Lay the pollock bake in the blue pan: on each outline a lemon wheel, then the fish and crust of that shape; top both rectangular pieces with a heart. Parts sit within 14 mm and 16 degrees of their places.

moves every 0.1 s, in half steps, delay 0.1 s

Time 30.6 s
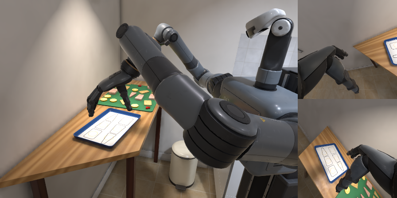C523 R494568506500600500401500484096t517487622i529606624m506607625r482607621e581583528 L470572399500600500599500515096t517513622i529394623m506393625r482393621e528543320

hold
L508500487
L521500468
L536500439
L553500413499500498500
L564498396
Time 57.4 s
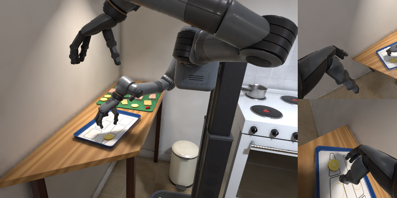C523 R451631478500600500411500455056t517511624i527583625m506583624r487541565e534599552 L461533401500600500599500484096t517513622i529394623m506393625r482393621e562511362

R486496634
R486498634r500500501
R485500632
R485502632
R485502632
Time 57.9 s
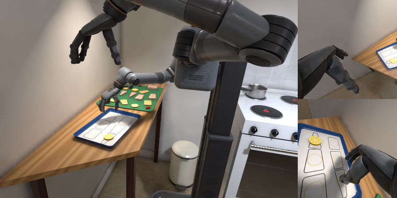C523 R447630514500600500411500454056t517511623i527583625m506583624r487541566e543592573 L461533401500600500599500484096t517513622i529394623m506393625r482393621e562511362

R486502634
R486500634
R485500632
R485502632
R485502625
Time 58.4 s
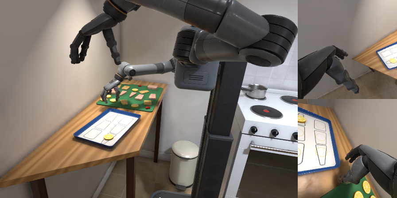C523 R443630549501600500411500454056t517511624i527583625m506583624r487541566e549580588 L461533401500600500599500484096t517513622i529394623m506393625r482393621e562511362

R487504612503500501500
R489506599
R494514576
R495516554
R496512527
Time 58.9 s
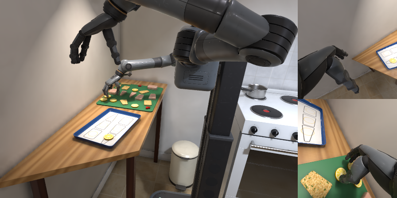C523 R441632575500600500411500454056t517511624i527583625m506583624r487541566e550571595 L461533401500600500599500484096t517513622i529394623m506393625r482393621e562511362

hold
R500500500
hold
R502504499
R502524499
R502544499
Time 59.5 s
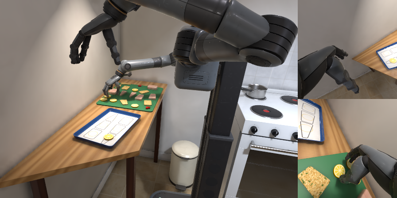C523 R440633578500600500411500454056t517511624i527583625m506583624r487541566e549571595 L461533401500600500599500484096t517513622i529394623m506393625r482393621e562511362

R502546499499502498500
R500536500
R500522500
R500512500
R503510501
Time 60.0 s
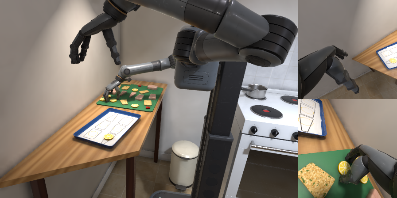C523 R440642578500600500411500455055t517511624i527582625m506582624r487541566e548574593 L461533401500600500599500484096t517513622i529394623m506393625r482393621e562511362

hold
hold
Rt500503500i500497500m500498501
Rt500505500i500495500m500496500
Rm500495500
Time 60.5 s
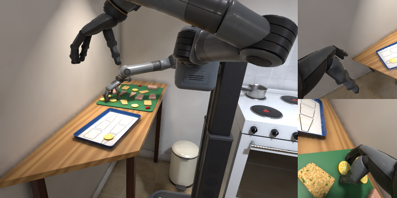C523 R440642578500600500411500455055t517511623i527582625m506582624r487541566e548575593 L461533401500600500599500484096t517513622i529394623m506393625r482393621e562511362

Rt500505500i500495500m500495500
Rt500505500i500495500m500495500
Rm500495500
Rt500504500i500495500m500495500
Rt500499500i499495500m500501500
